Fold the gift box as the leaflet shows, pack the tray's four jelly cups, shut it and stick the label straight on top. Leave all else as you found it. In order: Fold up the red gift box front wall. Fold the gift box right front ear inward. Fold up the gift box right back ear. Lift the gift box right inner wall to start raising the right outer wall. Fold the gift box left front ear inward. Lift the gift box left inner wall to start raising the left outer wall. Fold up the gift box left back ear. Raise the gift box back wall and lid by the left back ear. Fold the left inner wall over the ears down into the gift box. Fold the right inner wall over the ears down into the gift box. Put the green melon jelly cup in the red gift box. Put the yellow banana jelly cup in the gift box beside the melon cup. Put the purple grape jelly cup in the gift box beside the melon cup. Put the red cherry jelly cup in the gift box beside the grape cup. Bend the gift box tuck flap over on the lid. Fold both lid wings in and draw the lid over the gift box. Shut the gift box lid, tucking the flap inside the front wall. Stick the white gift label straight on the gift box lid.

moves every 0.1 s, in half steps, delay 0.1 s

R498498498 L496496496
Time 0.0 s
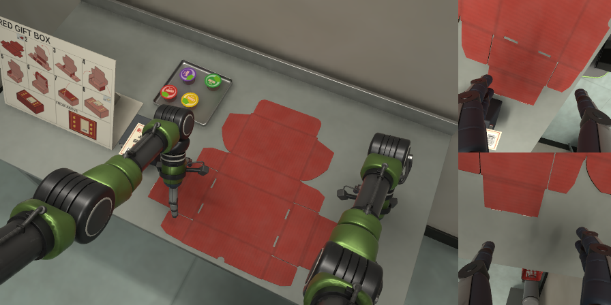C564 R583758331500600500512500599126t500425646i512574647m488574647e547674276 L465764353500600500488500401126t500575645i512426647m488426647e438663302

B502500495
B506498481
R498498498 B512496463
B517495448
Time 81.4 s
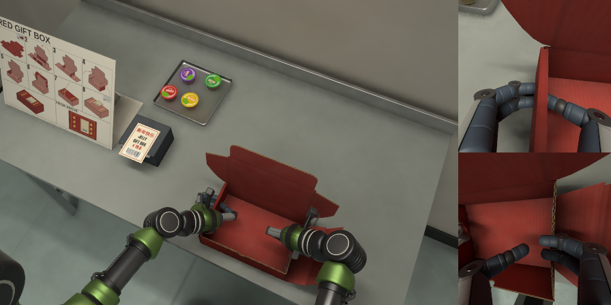C564 R536773319484596524591523467014t500484629i512515631m488516631e529711221 L491782350526571565593500462004t500515626i512495632m488494631e419710251

L504522496506502499500t500499501m500511492
L505524494509502507500t500497499i500507495m500509495
L505524494513502515500m500508496
Rm500503502 L505524494516500520500t500497499
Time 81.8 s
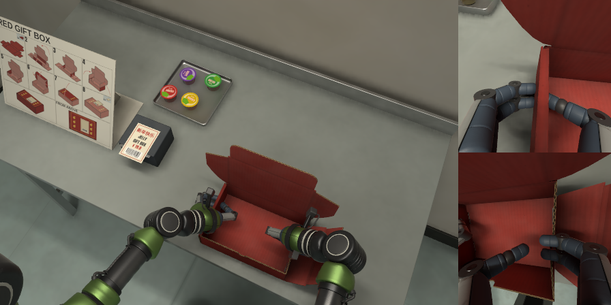C564 R536773319484596524592523467014t500484629i512515631m488516631e529711222 L491783350525572565592503462004t500516626i512495631m488495631e420710252

L505524494518500522500t500498499
L507526495520498524500i500506496
Ri500504502m500502501 L507526495520496524500m500505497
L504526496518494518500
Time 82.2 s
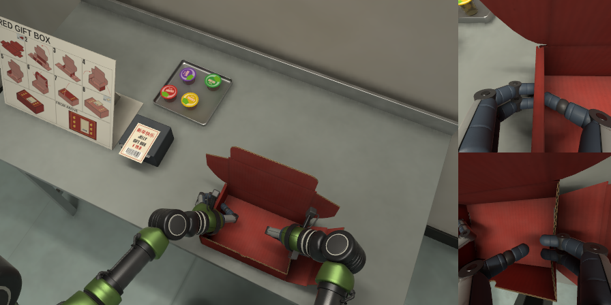C564 R536773319484596524592523467015t500484629i512516632m488515631e529711222 L491783350518572567590516459004t500518627i512495631m488498630e419711253

L502528498
Ri500503502
hold
Ri500502502m500503502
hold
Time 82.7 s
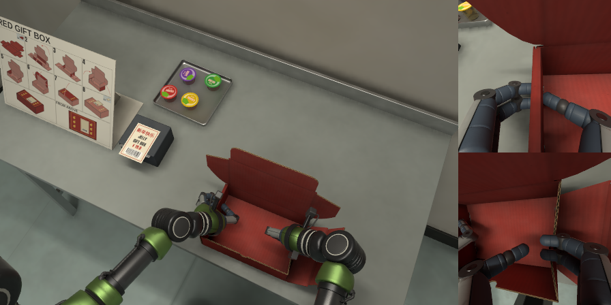C564 R536773319484596524592523467014t500484629i512516631m488515631e529711222 L491783349516571568589519458005t500518626i512495631m488498630e419711253

Ri500502501
R502506498t500496500i500507501m500508502
R500486496t500487500i500517500m500519501 L502524498
R501460494500500500500t500484500i500523499m500525500 L500520498
R503438494501504488500i500521499m500522499 L500518498
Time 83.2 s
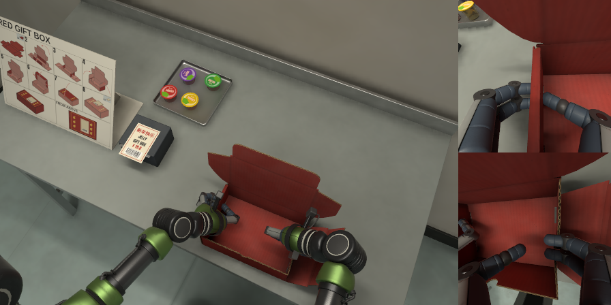C564 R536771319484596523591523467032t500476629i512525632m488526632e529711221 L491783349515572568589520459004t500518626i512495631m488498630e419711253

R506424497502508472500i500506499m500505499 L500514498
R512426495503510462500i500497500m500496500
R523432494503510464500i500494500m500493500
R550448482504508480500i500495500
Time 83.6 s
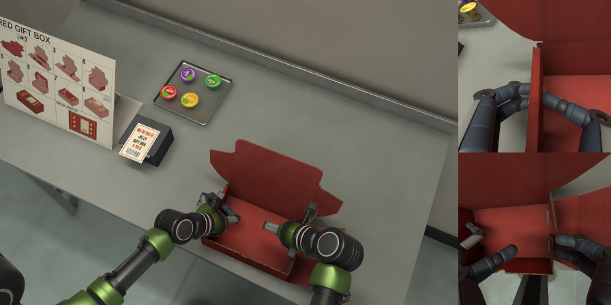C564 R538758318502597525593508463051t500467629i512536631m488535631e527712216 L491782349514571569589521460005t500518626i512495631m488498630e419711253

R579462471506504499500
R602480461509502513500
R610494456510504519500
R613506452512508523500
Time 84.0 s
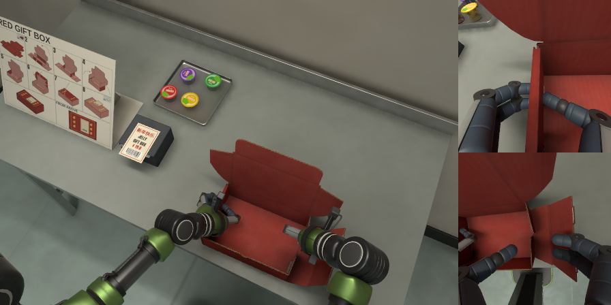C564 R552752313503596529592509461048t500467629i512532631m488532631e525711214 L491782349513571569589522461005t500518627i512495631m488498630e419711253

R611514452514512525500
R603528453516514528500
R588546460515514529500
R557576473514510527500
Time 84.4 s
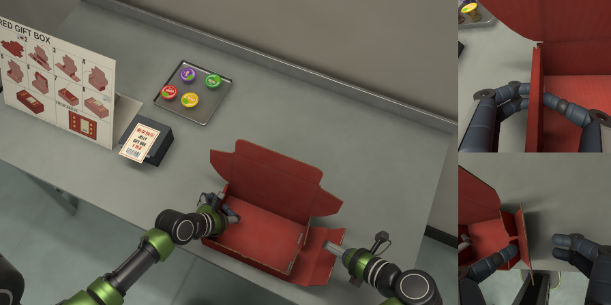C564 R571755304489592539585528456048t500467629i512532631m488532631e527711218 L491782349513571569589522461005t500518627i512495631m488498630e419711253

R521594490512504521500
R479570510511496515500
R452526524509490511500
R437494532507486509500
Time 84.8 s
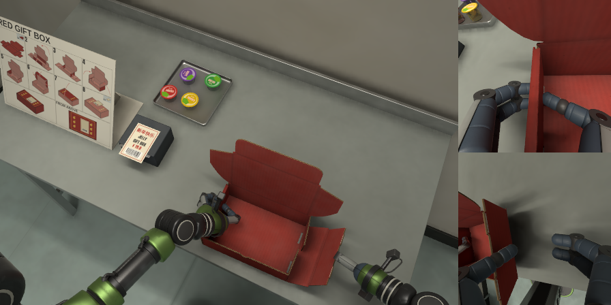C564 R574768303477586546580543458048t500467629i512532631m488532631e531711221 L491782349513571569589522461005t500518626i512495631m488498630e419711253

R431484536507484509500
R424484539508488503500
R418484545510494495500
R417490549511500485500
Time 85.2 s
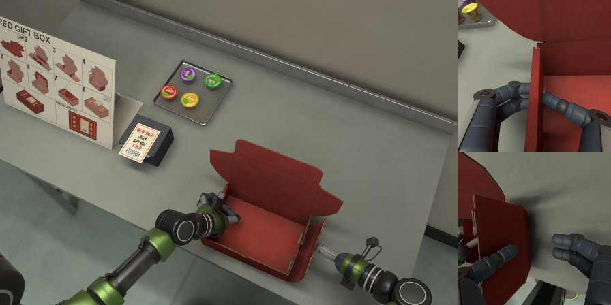C564 R561766310471583548582548467048t500467629i512532631m488532631e530711221 L491782349513571570589522461005t500518626i512495631m488498630e419711253

R421494551510502477500
R429504552509504467500
R437512549508504461500
R456518538507506463500t500498501
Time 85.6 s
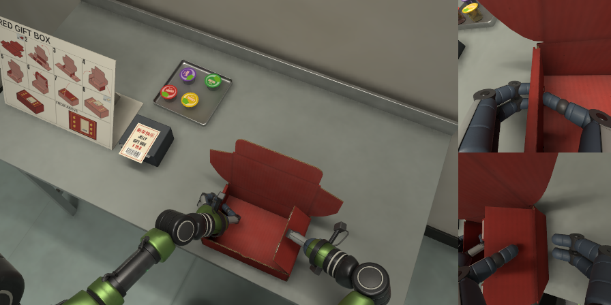C564 R547765319485584552588535468046t500469629i512532631m488532631e525711215 L491782349513571570589522461005t500518626i512495631m488498630e419711253

R476522526507506468500
R488526517506506472500t500497502
R493526515506504474500
R497524512508504475500t500498501
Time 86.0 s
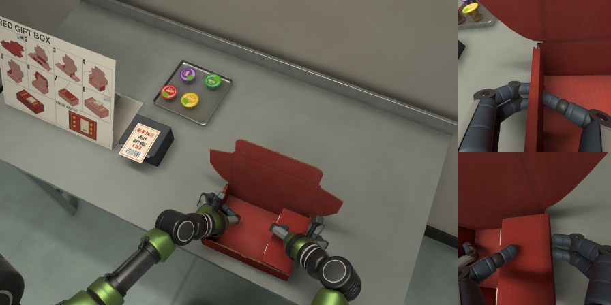C564 R543769324504583556592518466048t500467630i512532631m488532631e524711210 L491782349513571570589522461005t500518626i512495631m488498630e419711253

R499522508508506477500
R501520506508506477500
R501522506508506477500
R503530508512508477500
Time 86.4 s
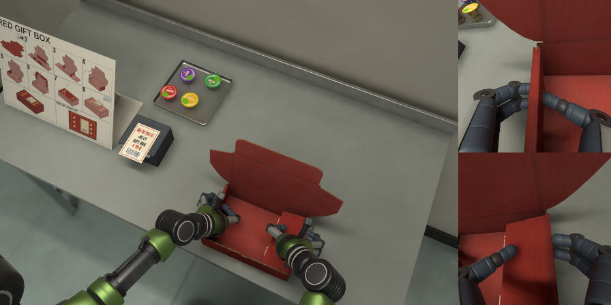C564 R543772326518578560593506464049t500466630i512532631m488533631e524711207 L491782349513571570589522461005t500518626i512495631m488498630e419711253

R505538509514510477500m500499499
R503532506512508483500m500498499
hold
Rt500501500
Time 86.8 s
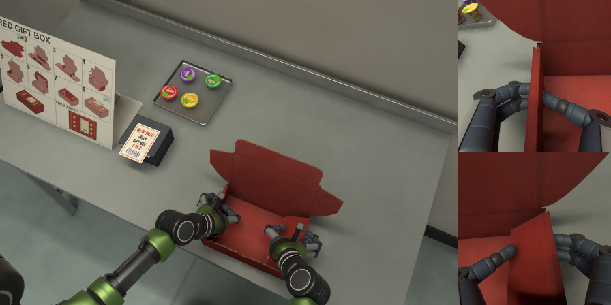C564 R544777327530571564591498459050t500466630i512533631m488532630e524710205 L491782349513571570589522461005t500518626i512495631m488498630e419711253

hold
hold
R508514501500498504500t500511496i500492498m500492498
R514522501501496506500t500521491i500485495m500485496
R516524501t500527485i500480492m500480493
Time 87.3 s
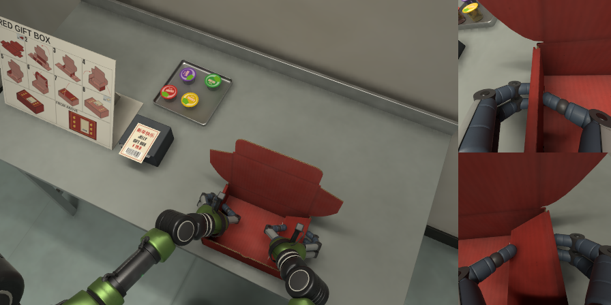C564 R544778327530570565591498460047t500467629i512531630m488531630e524710205 L491782349513571570589522461005t500518626i512495631m488498630e419711253

R514520499t500518490
R508516497498498502500t500513495i500482495m500482494
R504512496t500507500i500484496m500484495
R502508496t500506501i500485497m500485496
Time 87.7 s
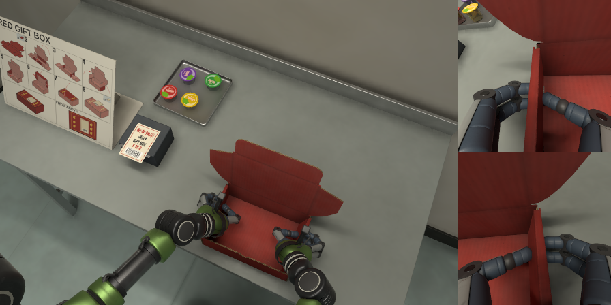C564 R548780327528570566592499461010t500490619i512517625m488517625e524711207 L491782349512571570589522461005t500518626i512494631m488498630e419711253

R500508498t500506500i500485496m500485496
R500508498t500508499m500485495
R502510498t500510497i500485494m500485494
R502510500t500511496i500485493m500484492
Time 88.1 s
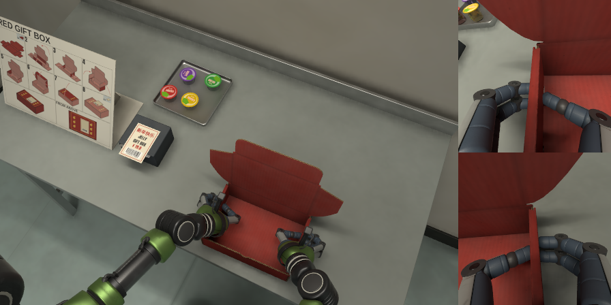C564 R549780326528570565592499461004t500491623i512512627m488512627e524711207 L491782349512570570590522462005t500518626i512494631m488498630e419711253

R502510500t500512495i500484493
Ri500484492m500484491
hold
R502510502
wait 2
R502516502t500510497i500487493m500487492
R502522502t500506499i500490494m500489493
R502528502502500502500t500507497i500493497m500493497
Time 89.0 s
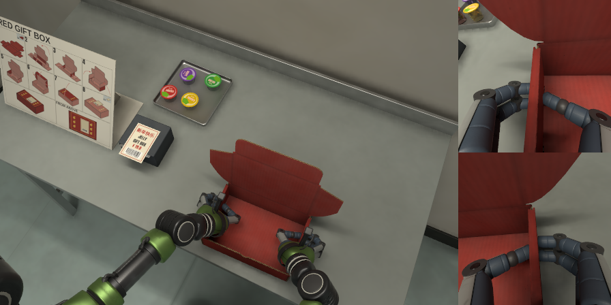C564 R549780326528570565592499461003t500490625i512511628m488511628e523711206 L491782349512570570590523462005t500518627i512495631m488498630e419711253

R502532502t500505498i500494498m500494498 L498516500
R502536502t500504499i500495499m500495499
R502532502500498500500t500503499i500496499m500496499
R502530502497498492500t500503500
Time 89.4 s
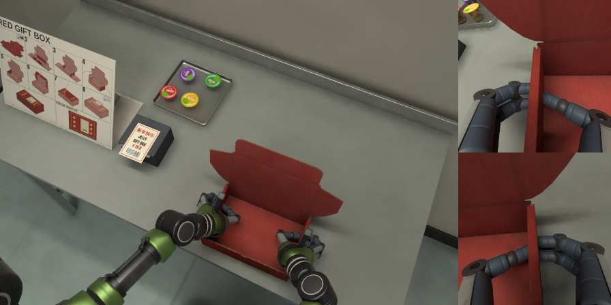C564 R549782326528569566592500461004t500490625i512511628m488511628e524711207 L491782349512570570590523462005t500518627i512495631m488498630e419711254

R502530502493498483500t500503500i500497499m500497499
R500530502494500477500t500503500
R500530502494500475500
R500530502494500473500t500503499
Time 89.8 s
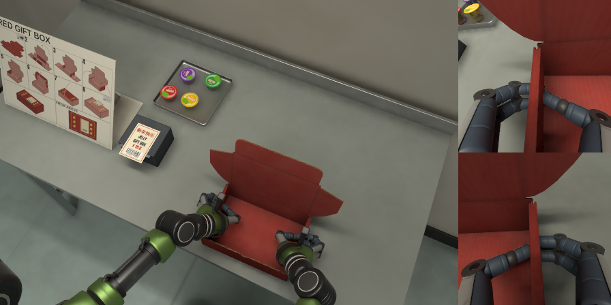C564 R549782326532571563592491462005t500489626i512511628m488510628e524711208 L491782349512570570590523462005t500518627i512495631m488498630e419711254

R500528502496500474500
R500526502502500480500
hold
Ri500494499m500497500
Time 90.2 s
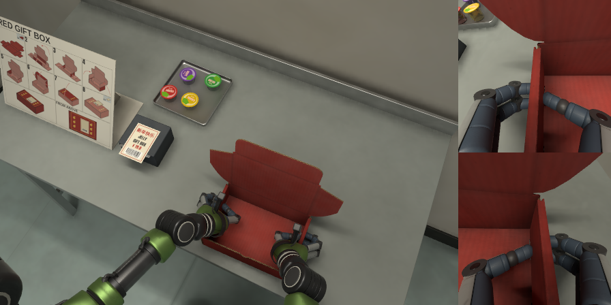C564 R549784326542569558590477462005t500490625i512514629m488511628e526711208 L491782349512570570590523462005t500518627i512495631m488498630e419711254

R502516500504498498500t500502500
hold
hold
hold
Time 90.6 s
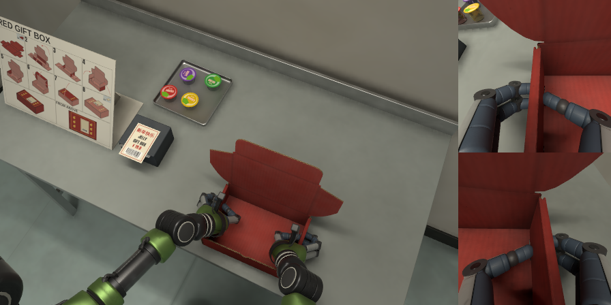C564 R549784326545568558589475461005t500490625i512514630m488511629e526711208 L491782349512570570590523462005t500518627i512495631m488498630e419711253

R504494502t500501500i500497499m500498499 L504514502t500495498i500507495m500505496
R505478507t500499500i500499500m500499500 L510512505
R507476507t500499500i500501500m500501500 L513508507510502499500t500494498i500508495m500506496
R504478504502498504500t500497499i500502499m500503499 L515506507
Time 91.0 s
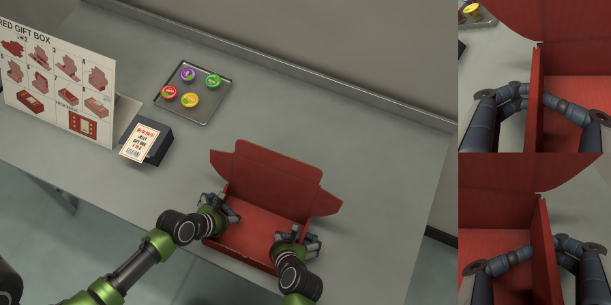C564 R549783326545568559589475461006t500490626i512515630m488511630e526711208 L492782350512570570590523462004t500518626i512495631m488498630e419711254

R497466492501498516500t500497500i500503499m500503499 L512506505i500509495
R490440481499500532500t500493501i500505499m500506499
R484422472496500542500t500491503i500504500m500506500
R484420472496500542500t500491503i500503500m500505500 L498506500
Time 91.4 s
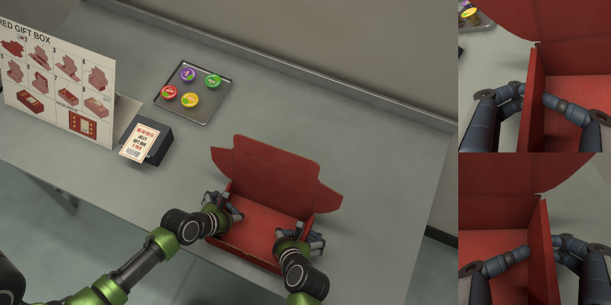C564 R549777326539571558590482461017t500485626i512520630m488518630e525711205 L494782351512569572590523462004t500517626i512494632m488498630e420711255

R490446481497500530500t500493503i500501500 L503506516504502500500
Ri500499500 L509506539502504500500
R498496498t500502499i500498499m500498499 L515504562502504500500
Rt500508496i500495498m500494498 L517504576500506500500
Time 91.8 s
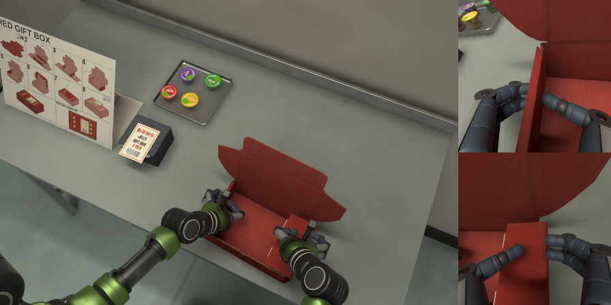C564 R547766322524579557592500461030t500475630i512523630m488523630e522710203 L495782354513567573589524461003t500517626i512495631m488497630e421711257

Rt500512494i500493497m500492497 L518504588500506500500
Rt500509496 L520504594500506500500
Rt500496503i500503502m500503502 L523504598502506500500
Rt500492505 L523504600500506500500
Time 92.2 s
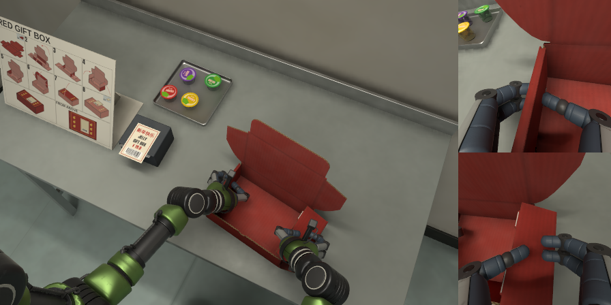C564 R547766322524579557592500461013t500486625i512516628m488516628e522710203 L499782369516567572588524458003t500517626i512496631m488497630e430711268

Rt500493504 L523504602500506500500
L521504600500506500500
L522504594500506500500
L520504586500506502500
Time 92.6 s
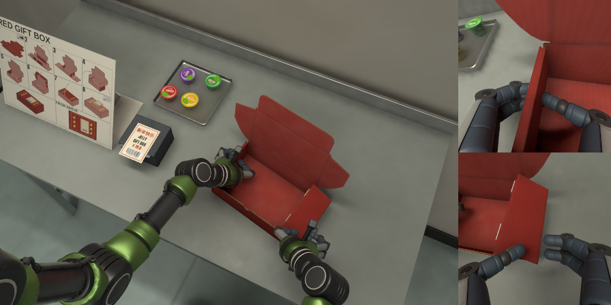C564 R547766322524579557592500461025t500478629i512521631m488521630e522710203 L503783387519567572586524455003t500517625i512496631m488497630e439708285

L517504574
L513504561500504500500
L507504539500502500500
Lt500496500m500508495
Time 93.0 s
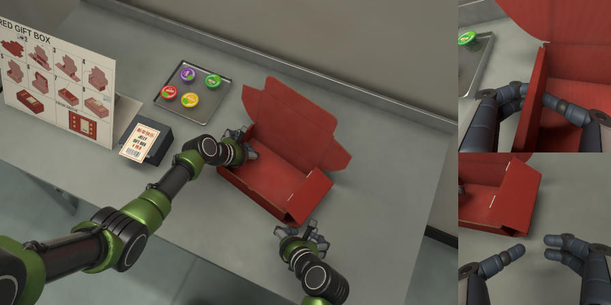C564 R547767322524579557592500461025t500478629i512521631m488521630e522710203 L507783401521567571584524452003t500517625i512496631m488497630e446702301

hold
hold
hold
hold
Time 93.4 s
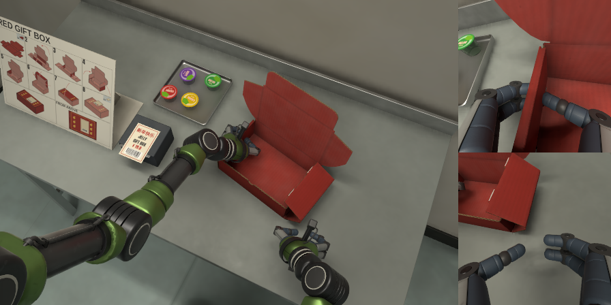C564 R547766322524579557592500461025t500478629i512521631m488521630e522710202 L508782403522567571584524451003t500517626i512496631m488497630e447700304

L504498496t500498500i500504498m500504498
L510490495t500501500i500501500m500501500
L510490495t500502500i500499500m500499500
L506488497500500500500t500503500i500497499m500497499
